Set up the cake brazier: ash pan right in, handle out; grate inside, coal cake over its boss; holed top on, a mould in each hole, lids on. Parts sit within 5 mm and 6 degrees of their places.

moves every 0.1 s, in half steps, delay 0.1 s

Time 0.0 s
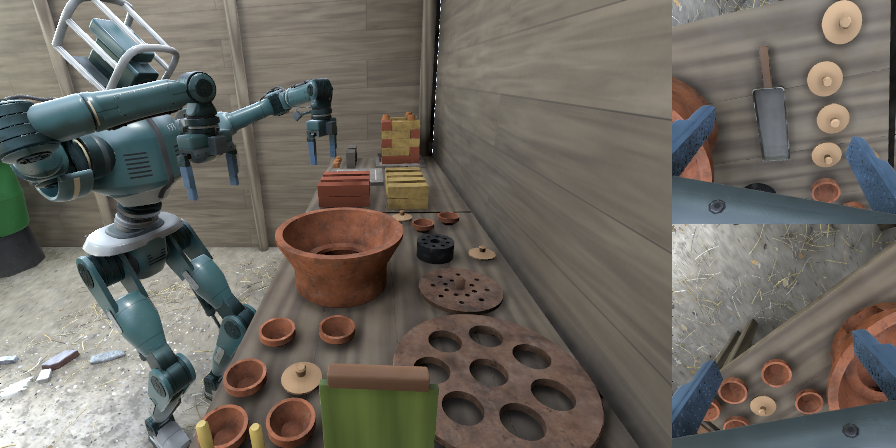C523 R429559441500600500551500586110e373516392 L488565537499600501551500586110e446521599

hold
B498498505
B493493516
B485486532
B479479547
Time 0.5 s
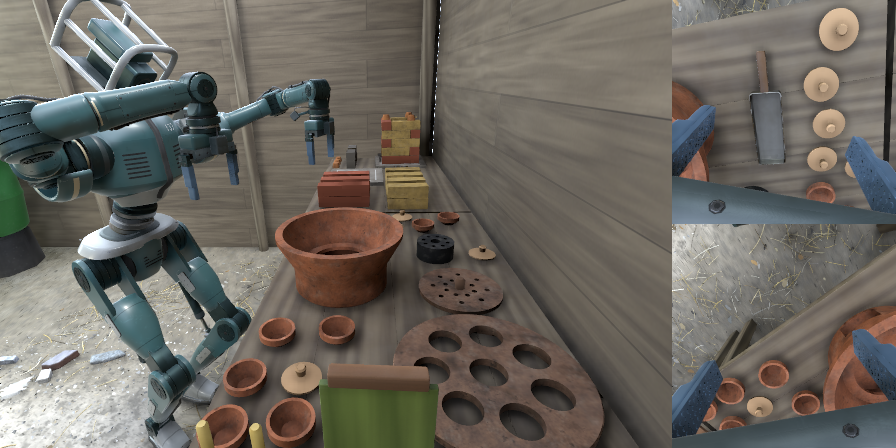C523 R429559443500600500548500588110e374516392 L484565541499600501549500587110e443521600

B474474558
B471471566
B469469569
B470469569
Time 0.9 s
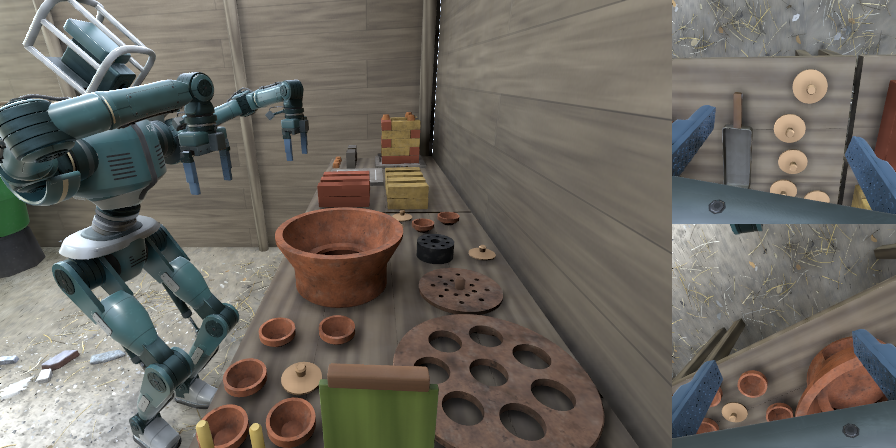C523 R423559454500600500532500595110e378516393 L460565560499600500532500595110e412521610

B472471564
B475475556
B480480544
B487487530
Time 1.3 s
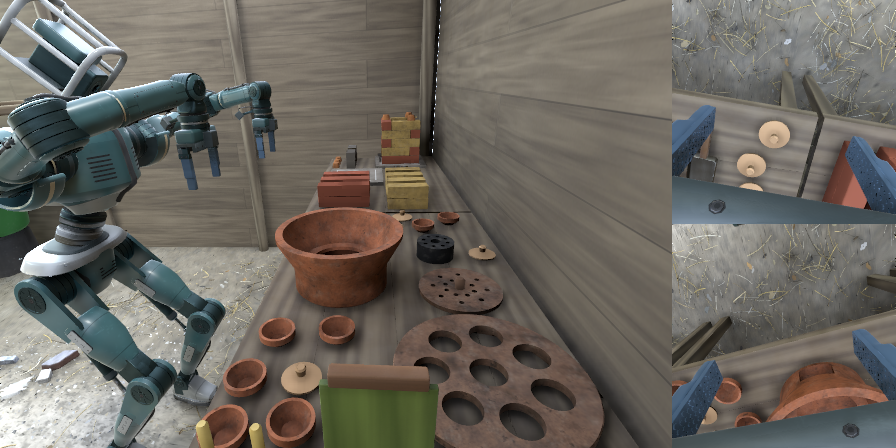C523 R415559464500600500514500599110e383516396 L432565575499600500514500599110e374521615

B495495514
hold
hold
hold
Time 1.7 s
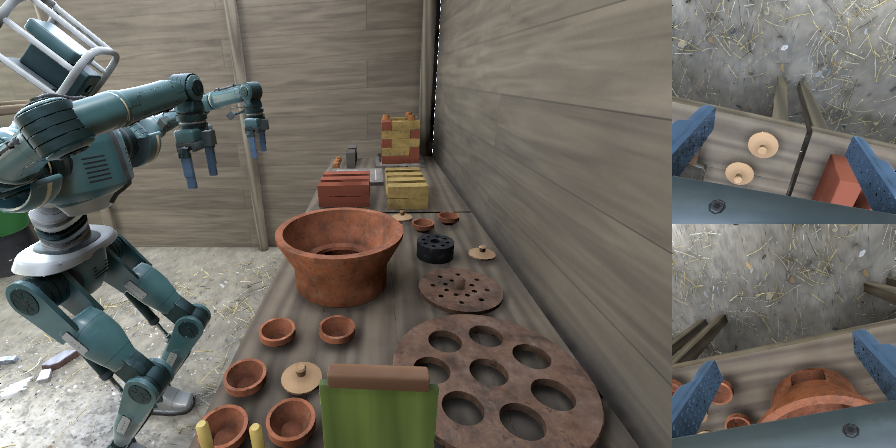C523 R414559466500600500510500600110e384516397 L427565577499600500510500599110e363521616

hold
hold
hold
R500508500e500508500 L500508500e500508500
R500522500e500524500 L500522500e500524500
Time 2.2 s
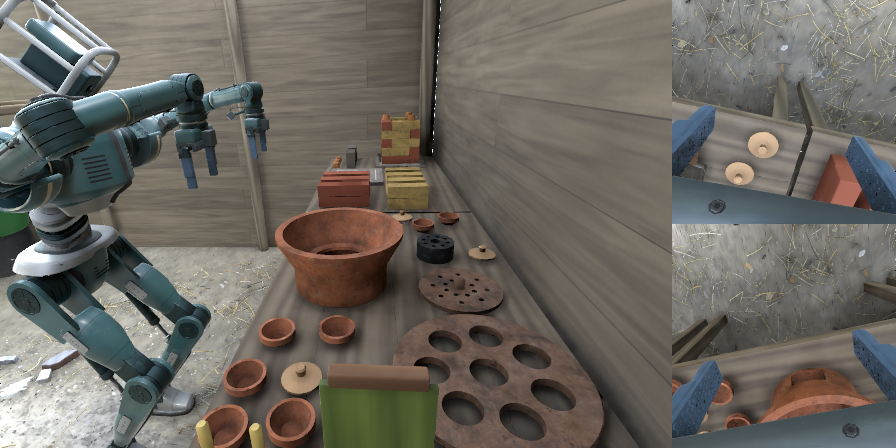C523 R414559466500600500510500600110e384516397 L427565577499600500510500599110e363521616

R500536500e500536500 L500536500e500536500
R500538500e500538500 L500538500e500540500
R500530500e500530500 L500530500e500532500
R500514500 L500514500
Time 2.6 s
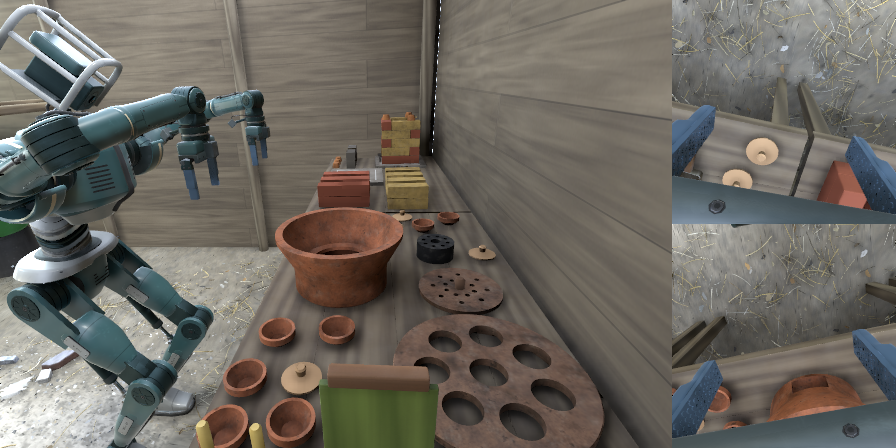C523 R414567466500600500510500600110e384522397 L427573577499600500510500599110e363528616

hold
hold
hold
hold
R502504476 L515512486499500496500
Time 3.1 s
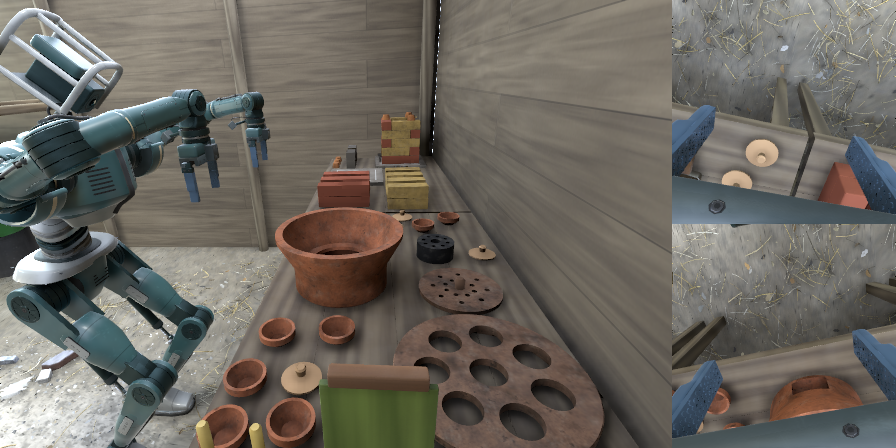C523 R414567466500600500510500600110e384524397 L427573577499600500510500599110e363529616

R503510448 L531526469499502490460
R507514420 L546538452499504484460
R508516408 L555546444498504483460
R508516414 L560552439496504481460
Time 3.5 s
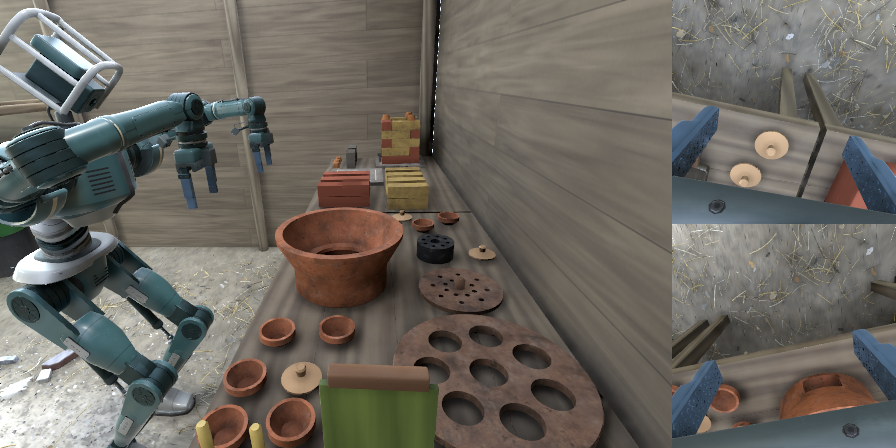C523 R415569456500600500510500600110e380527389 L433578571506600500512500599100e367529614

R504514431 L563552436497502479460e544492468
R503506462 L563552436497504479460e545498466
R502500487 L563550436497504479500e548504464
L565552437495504480500e548508461
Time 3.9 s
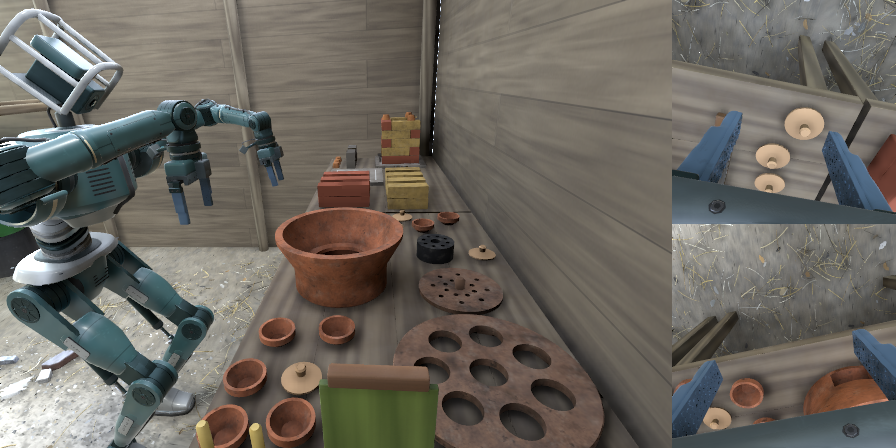C523 R416572441500600500510500600110e374531380 L446590558520598498514500599064e377528607

R500500500 L565552437495504480500
L562552437497504479500
L562550437497502479500
L562552437495502480500
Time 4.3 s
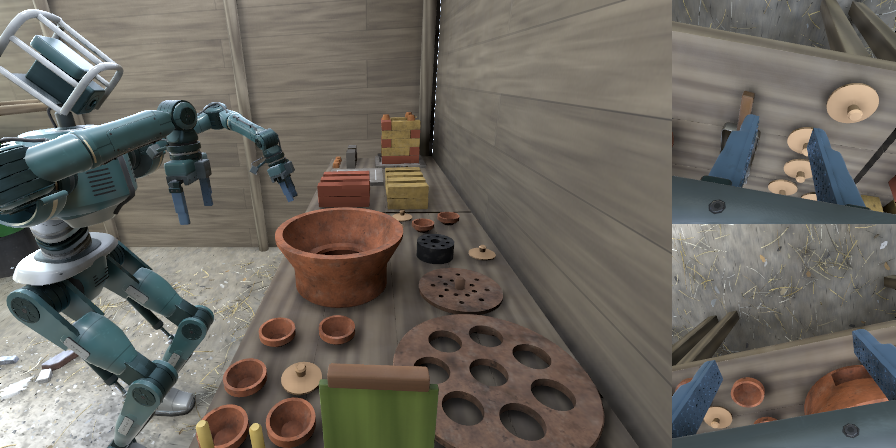C523 R416572441500600500510500600110e374531380 L460601545534594494517500598042e388531598

L560552439495504480500e542526451
L550548451496504481500e536522453
L537540463498502486500
L521522481
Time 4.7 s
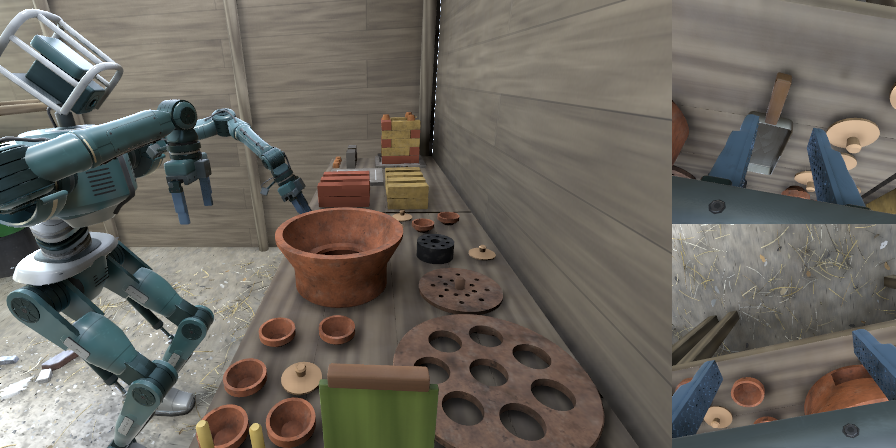C523 R416572441500600500510500600110e374531380 L472612532546588491520500598042e397536587

L509508495
L503498500499500499500
L500498500
R500500497 L501504501
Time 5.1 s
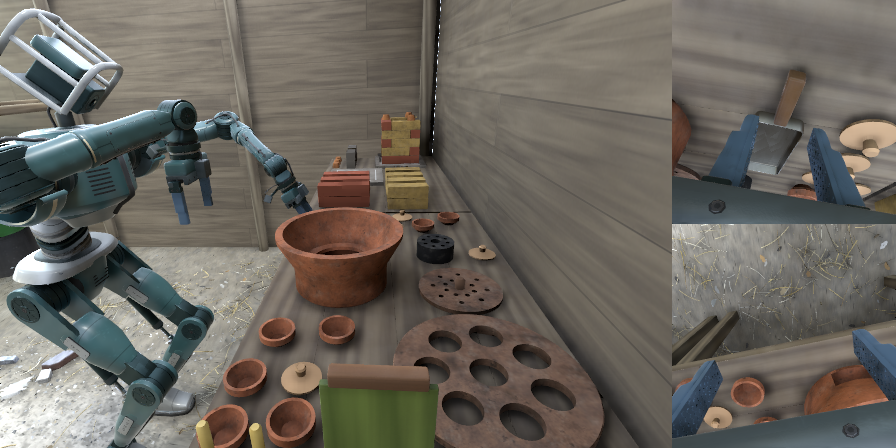C523 R416572441500600500510500600110e374531380 L475615530549587490520500598042e399538584

R498500483 L507524502500502500500
R496500466 L514544503500504500500
R494502446 L517556503500504500500
R493502436e459506464 L517558501
